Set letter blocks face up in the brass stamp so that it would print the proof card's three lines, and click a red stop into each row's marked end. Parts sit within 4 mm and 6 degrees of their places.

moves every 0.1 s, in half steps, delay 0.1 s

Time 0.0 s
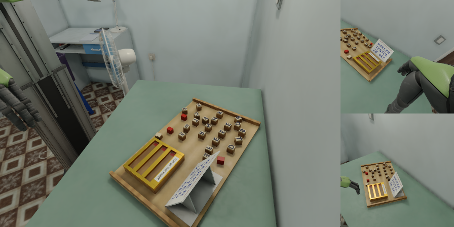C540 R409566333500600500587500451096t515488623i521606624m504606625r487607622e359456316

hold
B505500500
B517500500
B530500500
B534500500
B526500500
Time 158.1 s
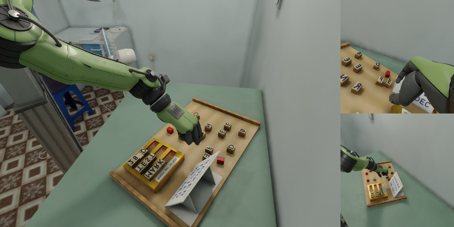C540 R508617351516599499578487439018t515524625i515570625m506544574r490540566e425531341

R555508535493502504500
R555506535494504506500
R555506535495504507500
R556506537496502509500
R556504537497502511500
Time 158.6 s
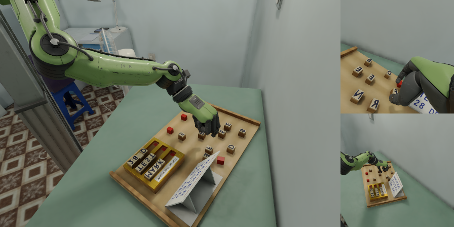C540 R523619361510599493577488437018t515524625i515570625m506544574r490540566e433546358

R556502537498502513500
R556502537499502514500
R552504535502502515500
R546506531502500515500
R537506527504500514500
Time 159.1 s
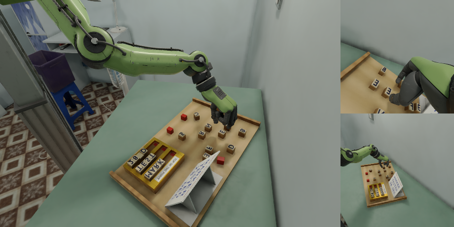C540 R537621371496600493577499436018t515524625i515570625m506544574r490540566e449549378

R526506524504500511500
R517506518504500507500
R507504508502500503500
hold
hold
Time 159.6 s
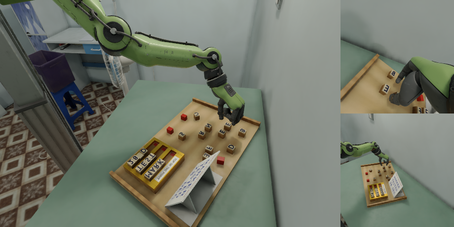C540 R540622375489599495577505436018t515524625i515570625m506544574r490540566e457547386

R500500500
hold
hold
R506512506503500501500
R511524512508502502500
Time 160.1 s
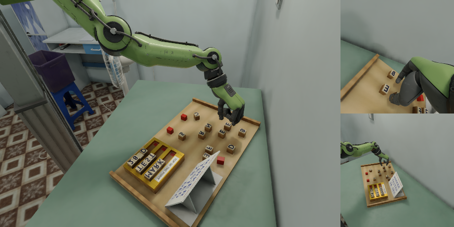C540 R541623376489599496577506436018t515524625i515570625m506544574r490540566e458546387

R511528512508502502500
R507526508507500500500
R501520502
R499514498503500498500t500505500i500495500
R499510498503500498500t500506500
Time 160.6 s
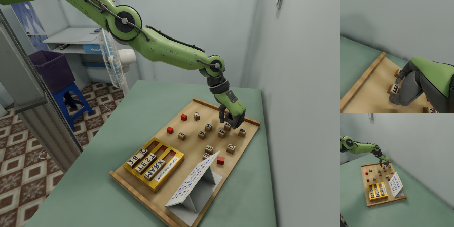C540 R542630377489599502576510436017t515524625i515570626m506544574r490540566e464542394

R498508501i500494500
Rt500505500i500494500
Rt500501499i500498499
R500500500t500507498i501492498m500500499r500500499
Rt501514496i502487496m500500497r500500497
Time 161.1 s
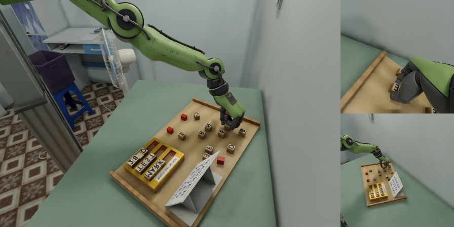C540 R542631378489599503576511436009t515529624i515564625m506544574r490540566e465541395

Rt501517495i502484495
Rm500500497r500500497
Rt502517495i503484495m500500497r500500497
R500496500m500500497
R500490500497500499500m500500497r500500497
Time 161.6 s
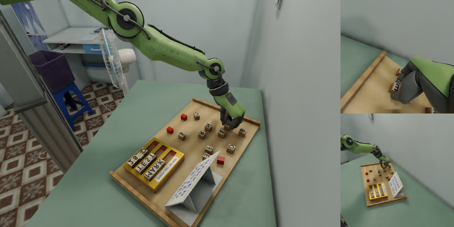C540 R542630378489599503576511436007t515531624i516563625m506544569r490540561e465541395

R500480500495500499500
R499470498495502499500m500500497r500501497
R489458488491504496500
R476450475490508494500
R455458454488510491500t502516495m500500497r500501499
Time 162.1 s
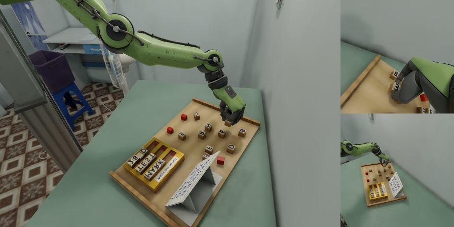C540 R540621375492600496575504433007t515532624i517563625m506544566r490541557e455548384

R439470438488510486500
R431484432489504485500
R430494430490500487500m500501499r500501499
R431500433491498489500
R432500438492498491500
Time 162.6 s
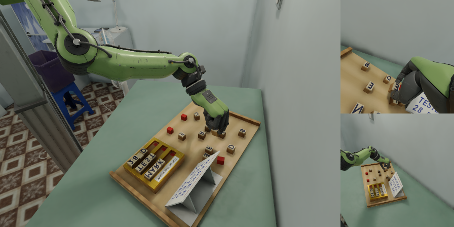C540 R523617356504599486572487431007t515532624i517563625m506545563r490542556e436546359

R434500441496498493500
R433498444497496495500
R431486457497494495500
R428474472498494497500
R419478496501494502500
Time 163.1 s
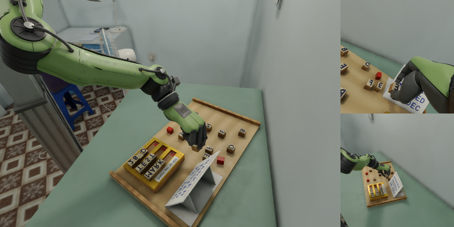C540 R505613342511598484574481435008t515532624i517563625m506545563r490543556e426529339

R410488515504494507500t503516495
R408506521508496509500
R413524518511498512500
R431532512511498512500
R448532507510498510500
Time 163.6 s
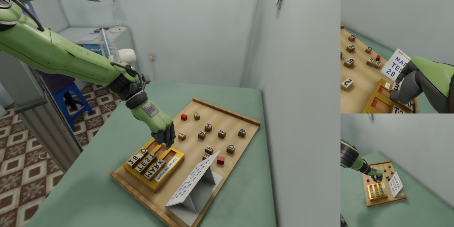C540 R483615346503600491577492437008t516531624i517563625m506545563r490543556e421517332

R470522504
hold
hold
hold
R497510499501500502500
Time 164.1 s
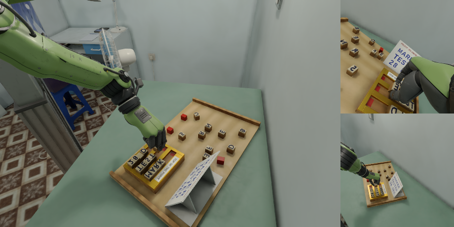C540 R479618347501600494578496437008t516531624i517563625m506545563r490543556e419518332

R497518499
R500520500501500502500
R500518500
R500512500499500503500
R501508502
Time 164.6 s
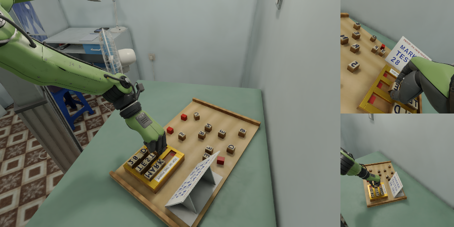C540 R478623347499600494578497437008t516531624i517563625m506545563r490543556e415524334

R499504503
R497502502
R495502503
R495502503
R497502502
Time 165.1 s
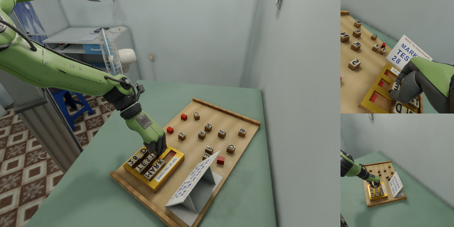C540 R478623347498600494578498437007t516532624i517563626m506545563r490543556e415525335

R496504498500500500500
R497506495
R496504493
R498500497500500500500
R499500498
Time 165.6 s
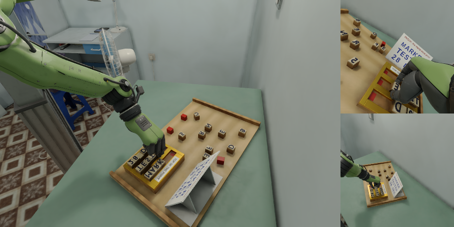C540 R477624346498600495578498437007t516532624i517563626m506545563r490543556e414525335

hold
hold
R500502500t502512497i501487496
R500504500t501504499i500496499
Rt500499500i500501500
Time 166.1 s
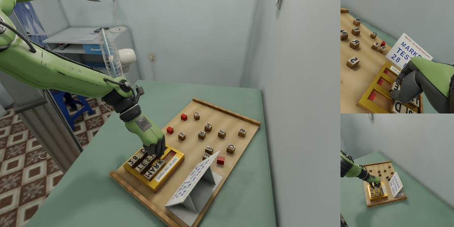C540 R477625346498600495578498437008t517531624i516563626m506545563r490543556e414526335

Rt500498500i501502500
Rt500497500i501503500
Rt500497500i500503500
hold
Rt499498500i499501500m500499505r500499504
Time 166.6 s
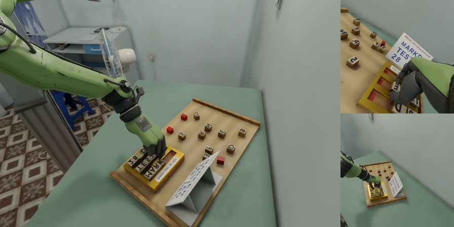C540 R477625346498600495578498437014t516527624i517568626m506545563r490543556e414526335

Rm500500506r500499505
Ri499500500m500500506r500499506
R501496502t499499500m500500503r500499506
R501488502m500500502r500499505
R501480502497500499500t499497500i499502500m500500502
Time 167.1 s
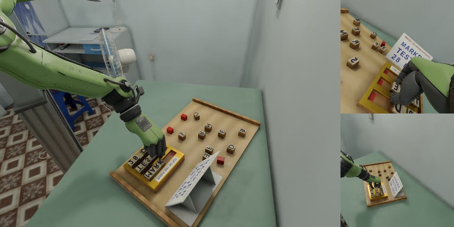C540 R477624346498600495578498437015t515526624i516568626m506544570r490541564e415525334

R502472503493500500500m500500502
R509472508488500500500t500498500m500500502
R516478512485500502500m500500502
R520484514482500506500m500500502
R522484515481502507500
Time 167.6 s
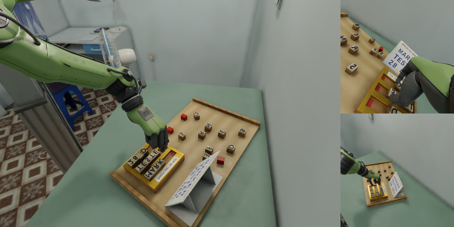C540 R480618348497599483578492438019t515524624i515570626m506544572r490540566e417525335

R529484514482502508500m500500502
R535486512483502510500
R541490511485504511500
R548496511488504511500
R556500509491502512500
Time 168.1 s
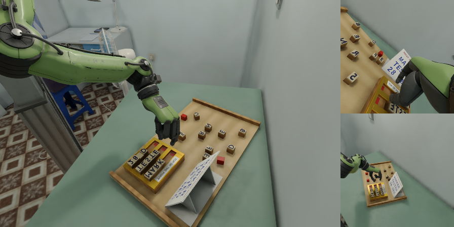C540 R490615351487594469577490437019t515524624i515570626m506544574r490540566e421538345

R564502507494502513500
R572508500496502514500
R578514492500500512500
R578518483502500508500
R570520473503500505500
